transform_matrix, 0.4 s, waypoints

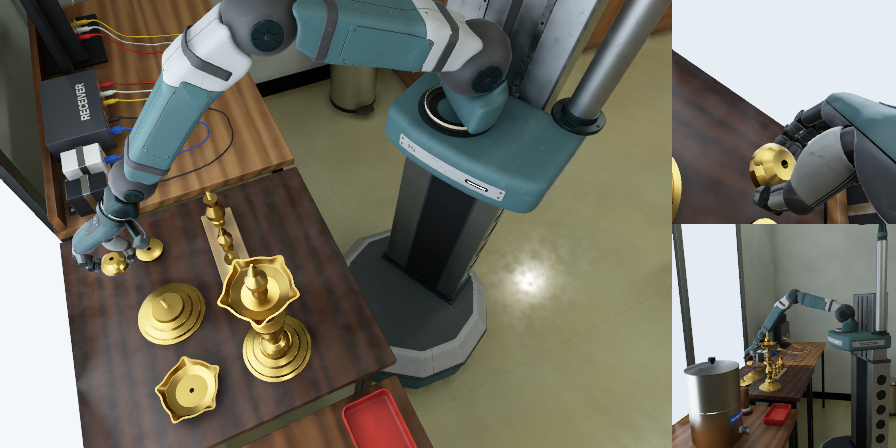R 619 -397 74, 1 -1 -100, 80 -60 1, 46, tips 15 14 124, 21 75 125, 4 75 125. Base. Camera 670 217 855, -43 -35 -83, -64 77 1
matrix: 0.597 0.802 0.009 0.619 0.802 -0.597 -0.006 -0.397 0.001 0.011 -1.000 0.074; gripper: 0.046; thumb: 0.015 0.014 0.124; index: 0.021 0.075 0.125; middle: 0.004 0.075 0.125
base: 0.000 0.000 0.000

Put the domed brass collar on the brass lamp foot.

matrix: 0.458 0.889 0.005 0.611 0.889 -0.458 0.002 -0.265 0.004 0.004 -1.000 0.101; gripper: 0.031; thumb: 0.016 0.035 0.120; index: 0.021 0.061 0.122; middle: 0.004 0.068 0.123
